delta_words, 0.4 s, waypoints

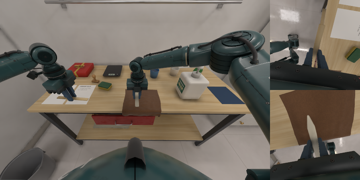R 11 402 384, 0 100 -1, 100 0 0, 21. L -311 322 305, 0 100 -1, 10 1 100, 15. Base. Head 0 42. Camera 1238, 0 67 74, 100 0 0

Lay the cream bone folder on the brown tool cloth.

R right 1 down 21 near 1 tipaway 0 close 5 L right 30 down 11 away 24 cw 19 close 5 B500500500 E499500
